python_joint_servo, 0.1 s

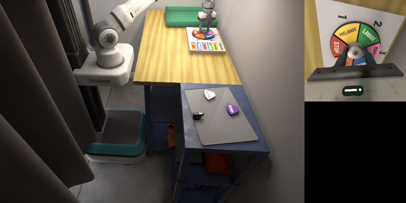R joints -34 56 56 0 67 -71, 649 397 922, 0 0 -100, 96 26 0, 48. Torso joints 491. Base. Camera 365 -912 1517, -5 70 -72, 100 6 0
arm.servo_j([-0.593, 0.979, 0.986, 0.000, 1.175, -1.244])
arm.gripper.move(0.048)
torso.move(0.491)
base.move(0.000, 0.000, 0.000)

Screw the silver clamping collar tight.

arm.gripper.move(0.043)
